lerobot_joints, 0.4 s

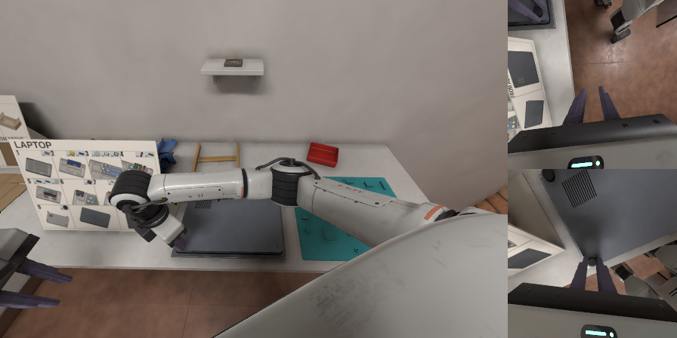R joints 61 -5 -77 77 -122 97 135, 408 91 848, 0 0 -100, -85 -52 0, 20. L joints 75 73 -83 120 -97 86 118, 375 327 918, 0 0 -100, -94 33 0, 31. Torso joints 400. Base. Head -24 47. Camera 143 -33 1368, 62 -28 -73, -41 -91 0
{"right_j1.pos": 61.2, "right_j2.pos": -4.8, "right_j3.pos": -77.0, "right_j4.pos": 77.3, "right_j5.pos": -121.9, "right_j6.pos": 97.0, "right_j7.pos": 135.3, "right_grip.pos": 15, "left_j1.pos": 75.4, "left_j2.pos": 73.0, "left_j3.pos": -82.9, "left_j4.pos": 120.1, "left_j5.pos": -97.3, "left_j6.pos": 86.3, "left_j7.pos": 117.6, "left_grip.pos": 24, "t1.pos": 399.5, "forward.pos": 0.0, "left.pos": 0.0, "turn_left.pos": 0.0, "pan.pos": -24.1, "tilt.pos": 46.9}

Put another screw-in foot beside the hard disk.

{"right_j1.pos": 61.0, "right_j2.pos": -4.8, "right_j3.pos": -77.0, "right_j4.pos": 77.0, "right_j5.pos": -121.7, "right_j6.pos": 96.8, "right_j7.pos": 135.0, "right_grip.pos": 27, "left_j1.pos": 75.4, "left_j2.pos": 73.1, "left_j3.pos": -82.9, "left_j4.pos": 120.1, "left_j5.pos": -97.2, "left_j6.pos": 86.3, "left_j7.pos": 117.6, "left_grip.pos": 25, "t1.pos": 399.3, "forward.pos": 0.2, "left.pos": 0.0, "turn_left.pos": 0.0, "pan.pos": -24.0, "tilt.pos": 46.9}
